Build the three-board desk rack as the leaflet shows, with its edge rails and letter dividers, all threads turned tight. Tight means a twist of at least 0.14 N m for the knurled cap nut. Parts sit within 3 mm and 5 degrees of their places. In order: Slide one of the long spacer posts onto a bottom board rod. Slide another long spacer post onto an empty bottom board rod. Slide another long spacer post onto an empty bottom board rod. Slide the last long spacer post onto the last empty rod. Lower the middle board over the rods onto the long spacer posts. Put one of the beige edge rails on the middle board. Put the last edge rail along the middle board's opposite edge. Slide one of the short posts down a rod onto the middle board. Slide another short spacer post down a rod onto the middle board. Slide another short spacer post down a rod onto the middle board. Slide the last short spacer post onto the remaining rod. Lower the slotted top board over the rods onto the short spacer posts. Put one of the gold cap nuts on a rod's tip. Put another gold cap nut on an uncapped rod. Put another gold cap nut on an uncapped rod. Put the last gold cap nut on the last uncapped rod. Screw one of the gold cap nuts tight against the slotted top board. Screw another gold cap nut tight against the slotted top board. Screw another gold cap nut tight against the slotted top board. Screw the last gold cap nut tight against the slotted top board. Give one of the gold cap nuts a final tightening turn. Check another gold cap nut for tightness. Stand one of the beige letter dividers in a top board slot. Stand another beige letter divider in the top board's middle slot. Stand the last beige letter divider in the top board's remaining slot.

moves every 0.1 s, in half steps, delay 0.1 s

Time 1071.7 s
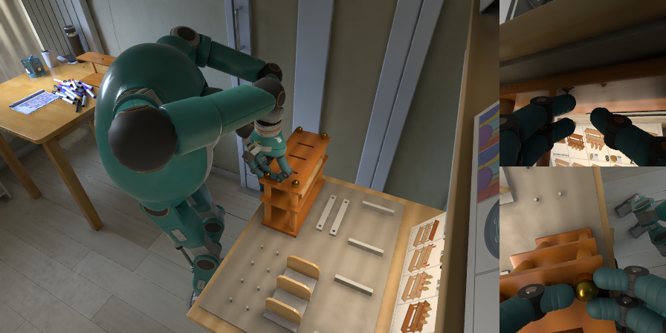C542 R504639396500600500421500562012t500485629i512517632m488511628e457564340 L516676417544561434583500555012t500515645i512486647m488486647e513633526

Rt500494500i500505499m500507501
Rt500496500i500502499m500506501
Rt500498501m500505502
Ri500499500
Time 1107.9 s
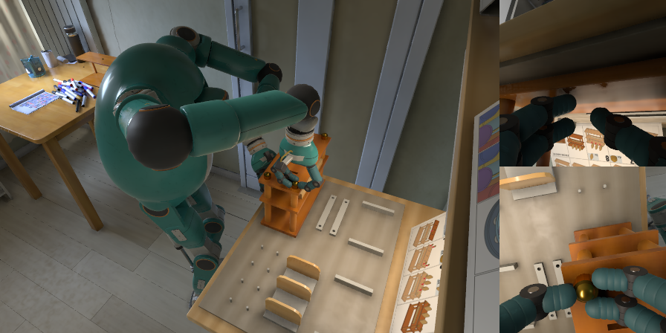C542 R520639387500600500421500561008t500487629i512515631m488509629e463565341 L516676417544561434583500555012t500515645i512486646m488486647e513633526

Rm500496498 Li500496502
Rt500506497i500492496m500497499
Rt500502499i500497499m500499500
Rt500499500i500501500m500501500
Rt500498500i500502500m500502500
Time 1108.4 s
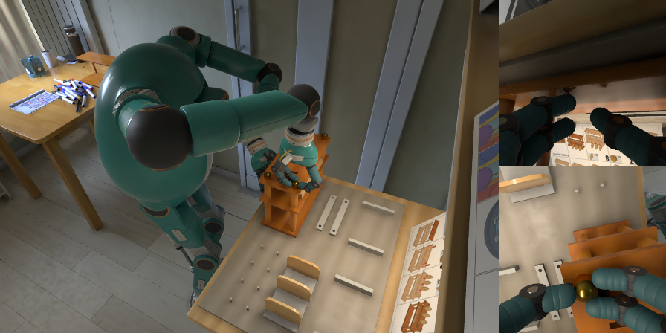C542 R520639388500600500421500562010t500486629i512516631m488510630e463565341 L516676417544561434583500555012t500515645i512486647m488486647e513633526

Rt500497500i500503500m500504500
Rt500496500i500504500m500505500
Rt500494500i500505499m500508500
Rt500496500i500503499
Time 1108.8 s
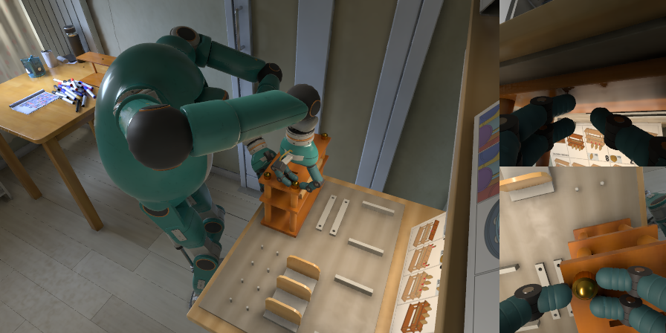C542 R521639388500600500421500562019t500481629i512520631m488515630e463565341 L516676417544561434583500555012t500515645i512486647m488486647e513633526

Ri500500499m500505501
Ri500499500
hold
R499500498
R499500498500498500500
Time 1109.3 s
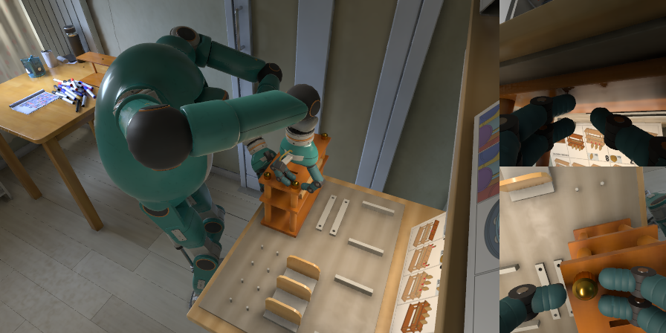C542 R520639388500600500421500562023t500479629i512520631m488519630e463565341 L516676417544561434583500555012t500515645i512486647m488486647e513633526

R499500498500488500500
R499500498500474500500
R500500500500438500500
R500502500499402498500e503502501
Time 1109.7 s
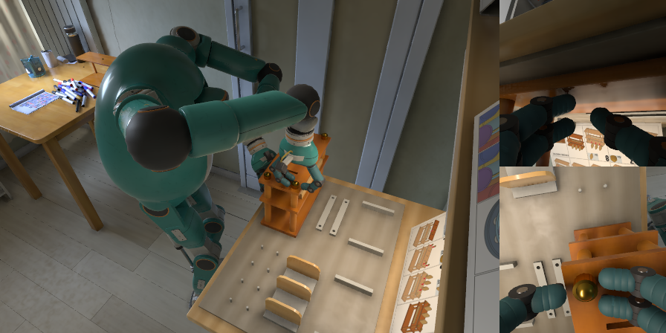C542 R520638387500600500413500550023t500479629i512520631m488519630e463566341 L516676417544561434583500555012t500515645i512486647m488486647e513633526

R500500500499384498500
R501500502499388498500
R500500500499430498500 Li500497501
R500500500500472500500
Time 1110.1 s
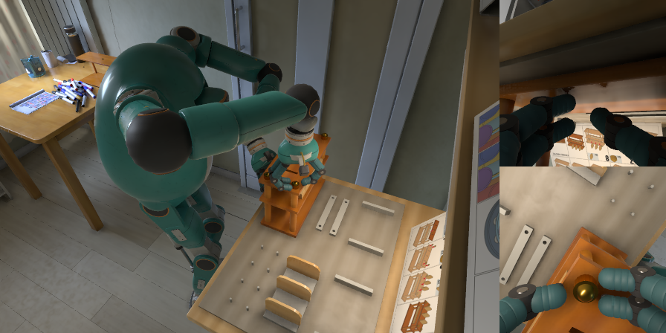C542 R520639388500600500403500474023t500479629i512520631m488519630e463567340 L516676417544561434583500555012t500515645i512486647m488486647e513633526

hold
R502502499
Rt500504500i500496500m500496500
R501502502500502500500t500505500i500495500m500495500
